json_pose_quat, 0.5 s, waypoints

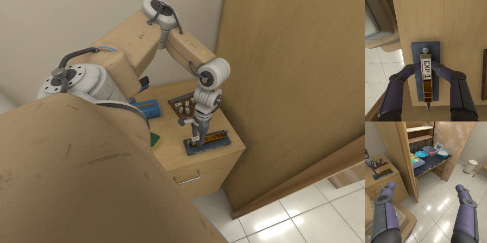R 220 -381 445, 76 48 -44, 53 -85 0, 126, tips 0 -74 146, 0 74 147. L 288 324 68, -8 2 -100, 27 96 -1, 14, tips 0 16 145, 0 -15 146. Base. Head 58 50. Camera 58 65 591, 34 55 -76, 85 -53 0
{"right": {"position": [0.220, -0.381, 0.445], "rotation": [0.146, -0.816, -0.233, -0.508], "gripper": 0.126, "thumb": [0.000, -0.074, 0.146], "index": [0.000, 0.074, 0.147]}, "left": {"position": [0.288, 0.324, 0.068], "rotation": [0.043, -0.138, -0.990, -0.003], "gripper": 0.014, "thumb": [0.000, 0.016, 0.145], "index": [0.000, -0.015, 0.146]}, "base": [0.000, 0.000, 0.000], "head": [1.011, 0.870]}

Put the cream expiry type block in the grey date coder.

{"right": {"position": [0.220, -0.380, 0.445], "rotation": [0.146, -0.816, -0.233, -0.509]}, "left": {"position": [0.288, 0.324, 0.061], "rotation": [0.041, -0.131, -0.991, -0.002], "gripper": 0.000, "thumb": [0.000, 0.002, 0.140], "index": [0.000, 0.005, 0.138]}, "base": [0.000, 0.000, -0.001], "head": [1.010, 0.869]}
